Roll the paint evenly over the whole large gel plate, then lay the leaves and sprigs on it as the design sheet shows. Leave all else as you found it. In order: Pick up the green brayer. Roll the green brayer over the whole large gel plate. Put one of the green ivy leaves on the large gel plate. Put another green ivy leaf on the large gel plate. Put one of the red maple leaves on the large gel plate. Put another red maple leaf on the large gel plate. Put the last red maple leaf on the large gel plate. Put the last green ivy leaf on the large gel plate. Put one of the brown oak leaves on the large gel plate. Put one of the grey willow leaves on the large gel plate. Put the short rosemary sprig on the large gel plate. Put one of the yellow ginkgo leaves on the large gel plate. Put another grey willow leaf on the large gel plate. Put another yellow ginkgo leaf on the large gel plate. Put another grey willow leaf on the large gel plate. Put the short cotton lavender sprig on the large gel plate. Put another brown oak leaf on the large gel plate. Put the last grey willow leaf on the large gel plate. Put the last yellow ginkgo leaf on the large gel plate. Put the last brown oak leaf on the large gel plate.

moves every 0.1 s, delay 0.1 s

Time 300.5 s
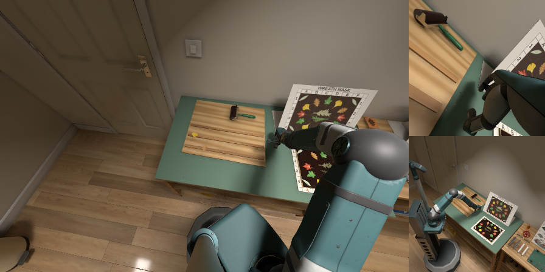C560 R605690349505600499533499594030t516516607i516578608m506543574e578565273 E558560

R500500500 B506501587
B506501586
B506501584
B506501582
B506501579
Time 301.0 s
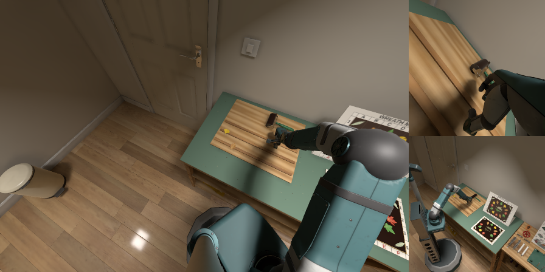C560 R605690349505600499533499595030t516516607i516578608m506543574e578565273 E558560

B505500575
B505500571
B505500567
B505500563
R501500500 B504500557
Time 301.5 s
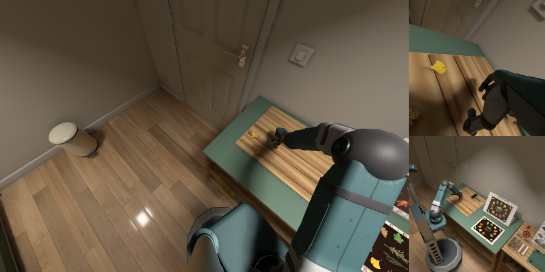C560 R605690349505600499533499594030t516516607i516578608m506543574e578565274 E558560

B503500552
B503500545
B503500539
B502500532
B502500526
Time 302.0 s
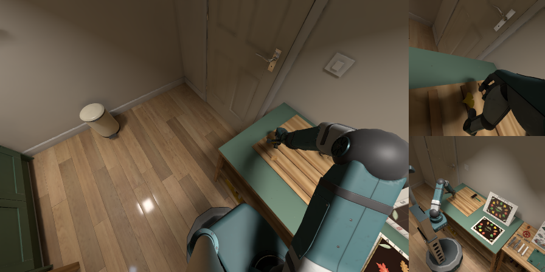C560 R605690349506600499533499594030t516516607i516578608m506543574e577565274 E558560

R500499499 B501500518
B501500511
R501500499
hold
hold
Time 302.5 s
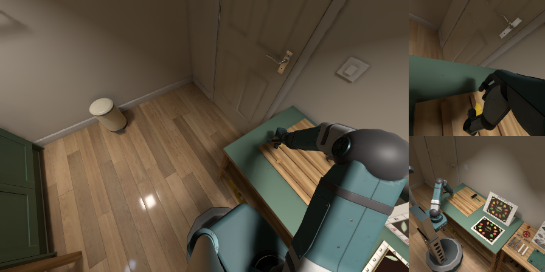C560 R605690349506600499533499594030t516516607i516578608m506543574e576565275 E558560

R500500500
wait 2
R505500500495497500500
R510500501489495499500
R515501502485492500500
R517503502484491500500
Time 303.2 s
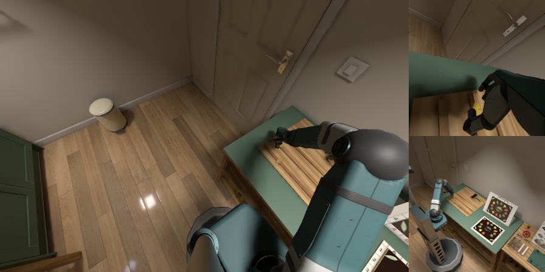C560 R607690349506599492529506595030t516516607i516578608m506543574e577566275 E558560

R512509501489493500500
R505515500
R501515499499499500500
R501511500t501503499i501495500
Rt501504499
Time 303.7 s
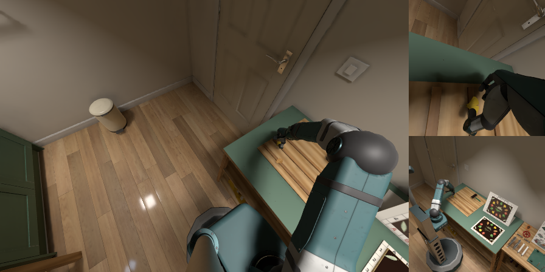C560 R612696349508597476520522596030t516516607i516578608m506543574e581573279 E558560

R500502500i501495500
Rt500505500i500495500
Rt500504500i500495500
Ri500495500
Ri501495500
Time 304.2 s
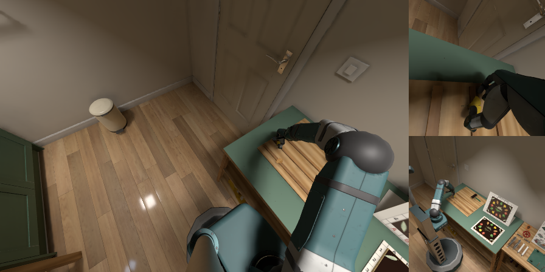C560 R612697349508597476520522596019t516522606i517570608m506543574e581574279 E558560

Rt501502500i501495500
Rt501503500i501495500
Rt501504500i501495500
Rt500504500i500497500
Rt500504500i499500499
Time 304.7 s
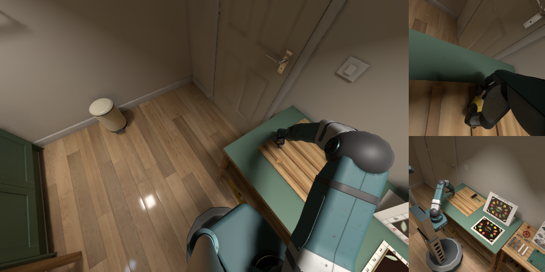C560 R612697349508597477520521596013t517526606i518564608m506543574e581574279 E558560

Rt500504500
Rt500504500i500501499
Rt500504500
Rt500503500
Rt500499499i500498499
Rm500500498
Ri500498500m500500497
hold
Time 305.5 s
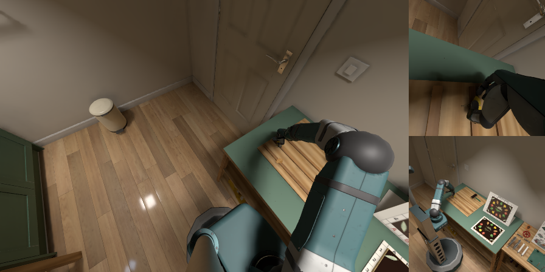C560 R612697349508597477520522596007t517531606i518564607m506543574e581574279 E558560

Rm500500498
hold
Rt500501500
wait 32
Rt500497501i500502500
Rt499491502i499509500m500500502
Rt498487502i499513500m500500504
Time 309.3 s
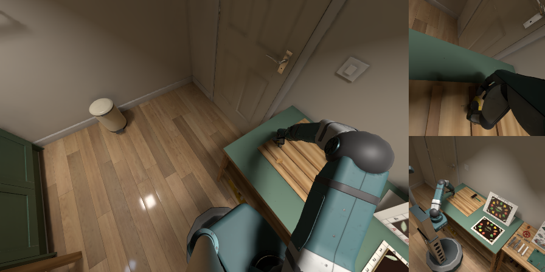C560 R612697349508597476520522596009t517530606i518564608m506543571e581574279 E558560

Ri498512500
Rt498492500
Rt499496499
Rt500498499
hold
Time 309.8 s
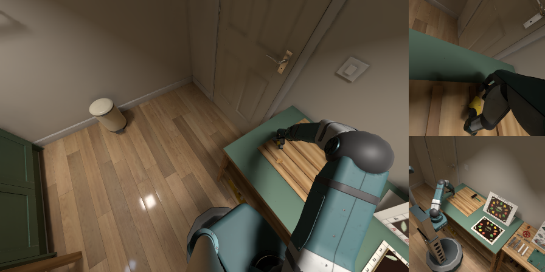C560 R612697349508597476520522596029t515516607i516578608m506543574e581574279 E558560

Rt501500500
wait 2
R500491500
R501482500
R503478499500501500500
R504480499
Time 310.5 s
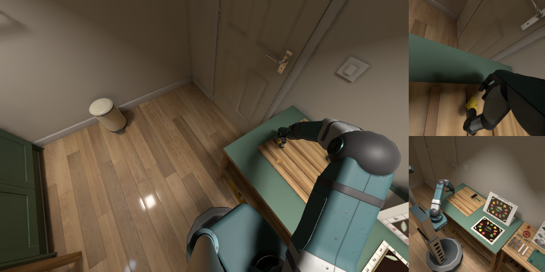C560 R613691349508597477521521596029t516516607i516578608m506543574e580570277 E558560

R503488499
R502495500
hold
hold
R499506497505503499500
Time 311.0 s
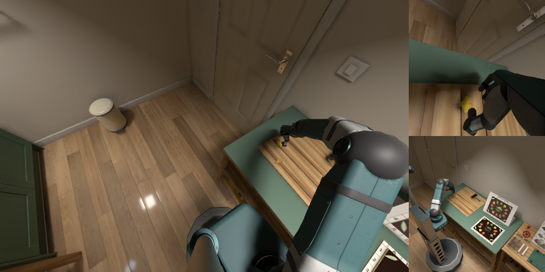C560 R614688348507597476521522595029t516516607i516578608m506543574e580568276 E558560

R498511495511506498500
R498515494514508498500
R498517494515507498500
R498516495510504498500
R499512497t501505500i501496500
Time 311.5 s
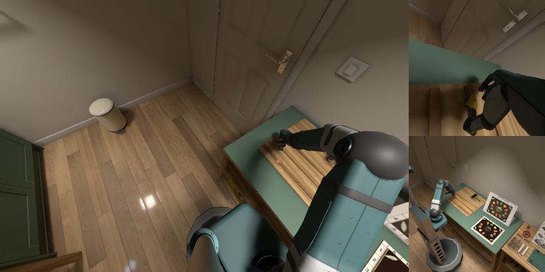C560 R613695347509599496532501595029t516516607i516578608m506543574e580569276 E558560

R500506500
Rt501506500i501495500
Ri500495500
Ri500495500
Rt500501499i500495500
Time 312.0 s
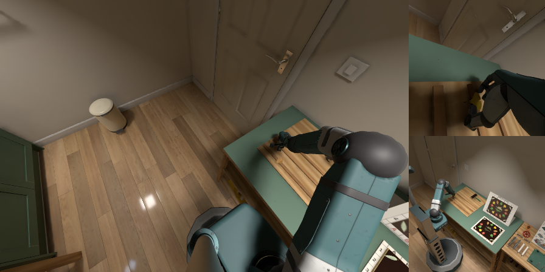C560 R613697347510599497532500595020t517523607i517572608m506543574e581570277 E558560

Ri501495500
Rt500499499i500499499
Ri500499499m500500498
Rt500501500m500500497
Rt500502500i500498500
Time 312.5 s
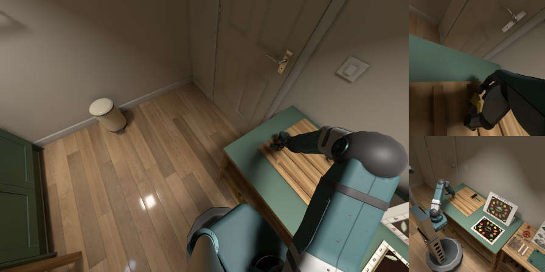C560 R613697347510599497532500595019t517522606i517568607m506543573e581570277 E558560

Rm500500498
hold
R500501500m500500499
R500502500
hold
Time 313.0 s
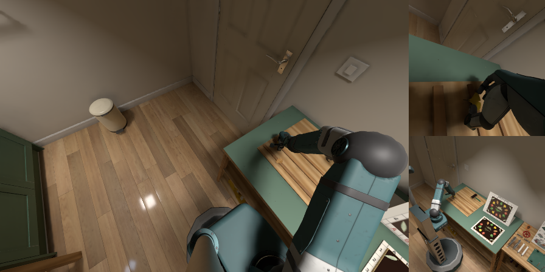C560 R613697347510599497532500595018t517523607i517569608m506543571e581570277 E558560

R500502500
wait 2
R502491495499500500500
R506482488496498499500
R516482472490493496500
R525490454484488494500
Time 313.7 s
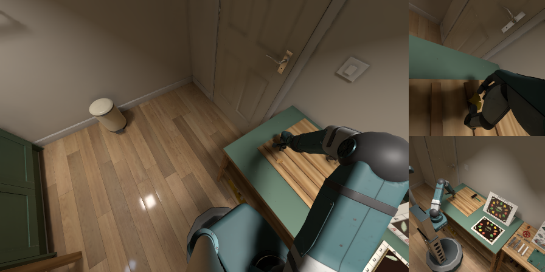C560 R614692343511599493529503596018t517523607i517569608m506543571e581567274 E558560

R530495445481486495500
R531497442480486497500
R533496441481485498500
R534496441481485500500
R534497441482485502500
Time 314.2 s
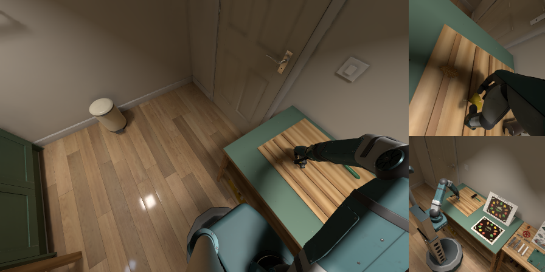C560 R631689311524590464503537593018t517523607i517569608m506543571e589559262 E558560

R534497440483486504500
R534497439485486505500
R534498439486486507500
R534499439488486509500
R534499439489486510500
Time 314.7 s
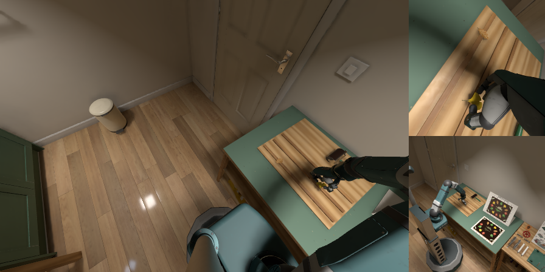C560 R648688279527581448476558578018t517523607i517569608m506543571e600560251 E558560

R534500439491487512500
R534501439493487513500
R534501440495487514500
R533501440497488515500
R532502441500488515500
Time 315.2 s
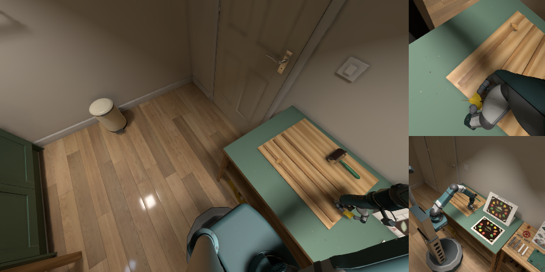C560 R665688246521581445445556562018t517523607i517569608m506543571e614567237 E558560

R532503442502488515500
R532503442504488516500
R533503442506489516500
R533503443508489515500
R532503446510490514500
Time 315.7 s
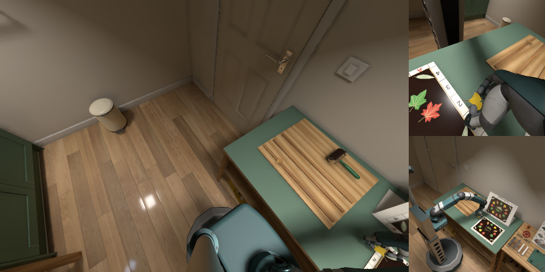C560 R680689218509589455422535553018t517523607i517569608m506543571e626580223 E558560

R526503456509491511500
R518503469507494508500
R509502486504497504500
R503501498
R501500503
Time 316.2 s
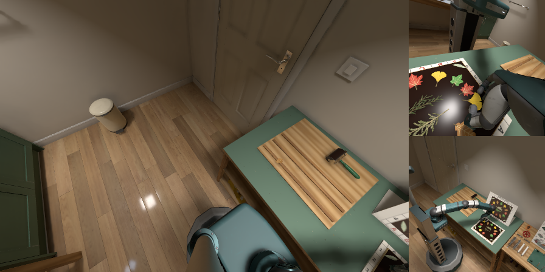C560 R689690200499594467413516546018t517523607i517569608m506543571e633603210 E558560

hold
hold
R500506500501498499500
R500511500503496499500
R500512499502496499500
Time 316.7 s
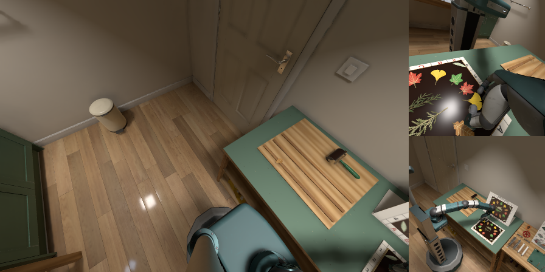C560 R689692200501595468412516545018t517523607i517569608m506543571e634604210 E558560

R501509500
R500505500t499500500i500499500
R500502500500500500500t500499500i500501500
Rt500496501i500503500
Rt500495500i500505500
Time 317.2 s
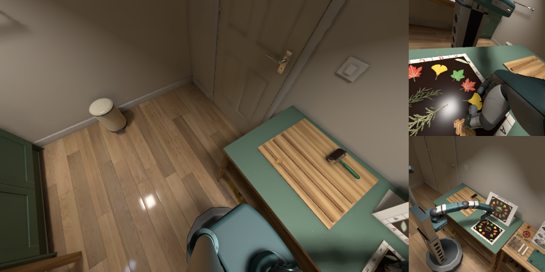C560 R689695200502595469411516543019t517523607i517569608m506543571e634606210 E558560

Rt499497500i499505500m500500502
Ri499503499
Rm500500503
hold
hold
R496490506498501499500t500499499i500501500
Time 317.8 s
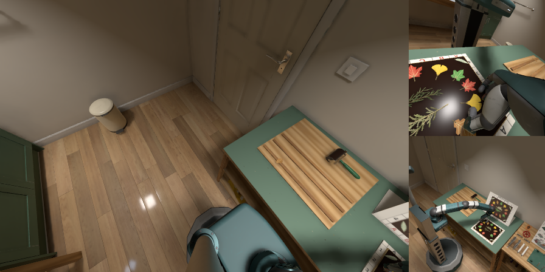C560 R689695200502595469411516543025t516519607i516575607m506543574e634606210 E558560

R490482515496504496500
R479483531492508491500
R468491546489512487500
R461494554489515484500
R458495556491516483500
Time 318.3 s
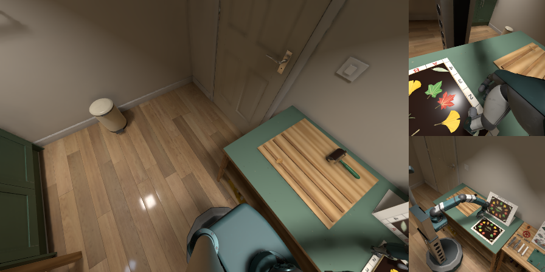C560 R677689219513588455424538553026t516518606i516575607m506543574e625579221 E558560

R458495555494516482500
R459495555497517483500
R460495554499517483500
R460496554502517484500
R460498555505517484500
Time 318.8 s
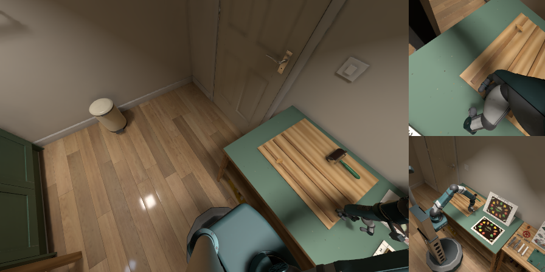C560 R658686246523580445455559567026t516518606i516575607m506543574e611562235 E558560

R460499556508517485500
R460499557511517487500
R460499558513517489500
R459500559516517491500
R458501560518517493500
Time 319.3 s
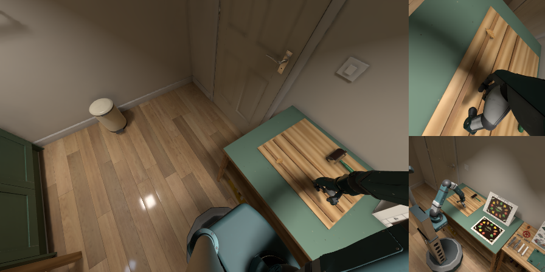C560 R636686279526585454496549587026t516518606i516575607m506543574e592552248 E558560

R458502560520517496500
R458503559521516498500
R458503559522516501500
R458503558523516503500
R464503549521513505500
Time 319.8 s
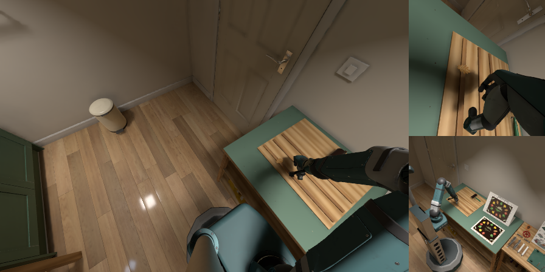C560 R616687309517597481525514596026t516518606i516575607m506543574e581552259 E558560

R472503537516509505500
R484502522510505503500
R493501510
hold
hold
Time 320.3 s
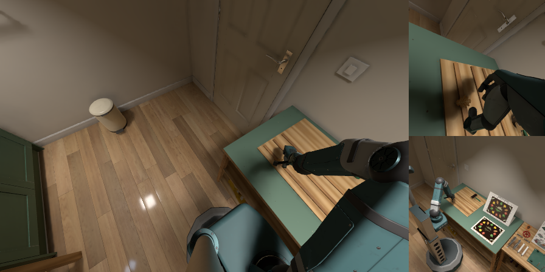C560 R608688320512599495533500594026t516518606i516575607m506543574e578554263 E558560

hold
hold
R498512500
R496522500500499500500
R497523501
R499516500t501504500i501495500
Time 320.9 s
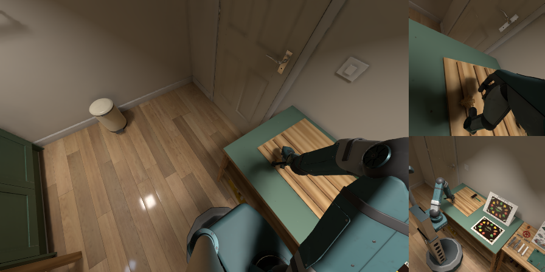C560 R607694320512599495532501595026t516518606i516575607m506543574e580559268 E558560

R499508500
Ri501495500
R500500500t500502500i500495500
Rt500502500i500495500
Ri500495500
